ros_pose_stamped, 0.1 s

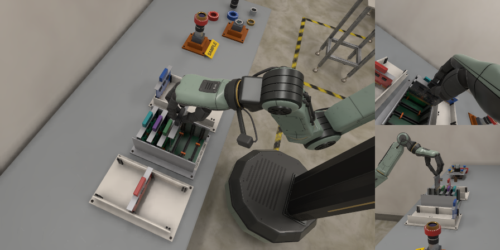R 585 306 211, 28 2 -96, 95 9 28, 7, tips 20 40 148, 28 66 150, 5 67 150, -16 62 145. Camera 470 584 698, 15 -47 -87, -89 -46 9
pose: {position: {x: 0.5853, y: 0.3064, z: 0.2105}, orientation: {x: 0.667, y: 0.731, z: 0.103, w: 0.100}}
gripper: {position: 0.0075}
thumb: {thumb_x: 0.0196, thumb_y: 0.0403, thumb_z: 0.1485}
index: {index_x: 0.0278, index_y: 0.0664, index_z: 0.1498}
middle: {middle_x: 0.0051, middle_y: 0.0673, middle_z: 0.1498}
ring: {ring_x: -0.0162, ring_y: 0.0618, ring_z: 0.1455}

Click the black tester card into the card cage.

pose: {position: {x: 0.5863, y: 0.3048, z: 0.2044}, orientation: {x: 0.671, y: 0.728, z: 0.104, w: 0.096}}
gripper: {position: 0.0000}
thumb: {thumb_x: 0.0216, thumb_y: 0.0596, thumb_z: 0.1414}
index: {index_x: 0.0270, index_y: 0.0556, index_z: 0.1458}
middle: {middle_x: 0.0055, middle_y: 0.0611, middle_z: 0.1471}
